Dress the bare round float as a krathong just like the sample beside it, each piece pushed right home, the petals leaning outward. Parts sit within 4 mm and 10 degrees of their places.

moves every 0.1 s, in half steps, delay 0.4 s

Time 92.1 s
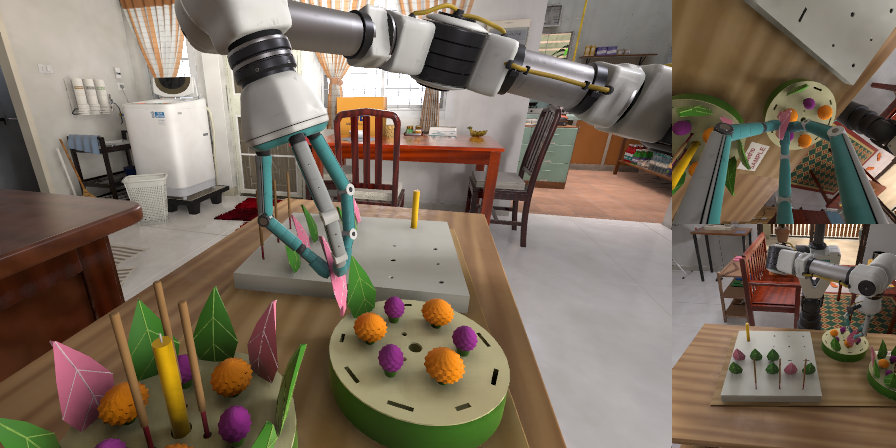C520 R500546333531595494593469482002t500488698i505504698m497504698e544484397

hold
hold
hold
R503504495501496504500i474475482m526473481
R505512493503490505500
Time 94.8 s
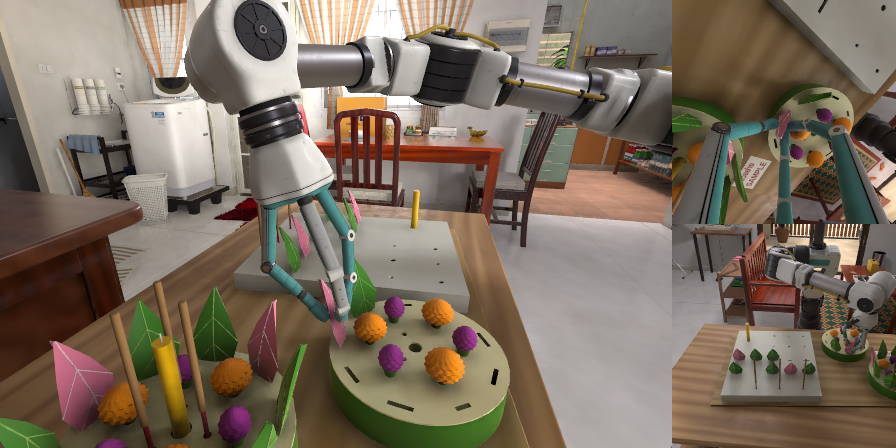C520 R500558332529596497595471485007t500485699i507505698m495504699e543489398

R491454508t500496501i507504501
R485432534t500501500
R483420563t500502500
R486430601500502500500i501500500
R495450630
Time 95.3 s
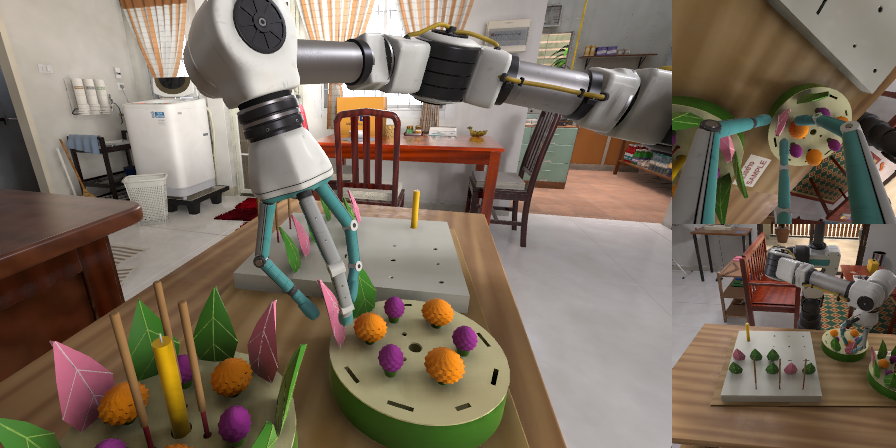C520 R500556332528596496595471485041t500471699i522513699m478513699e543488398

R503476651500502498500
R509490658500502498500e538496604
R511500659500502498500e542500602
R511504659e544500595
R513504659500502498500
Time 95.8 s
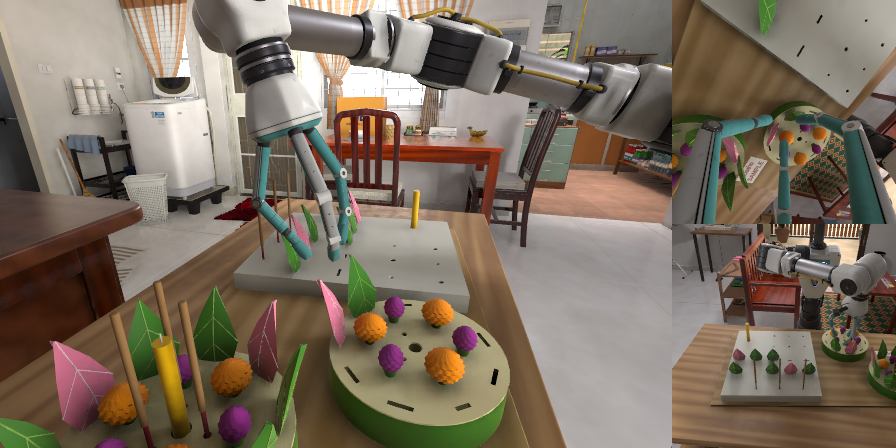C520 R497544349528596496595472485041t500473699i524514699m477513699e546482405

R513506659
R514508656500502498500
R515514650
R518528625
R522542594
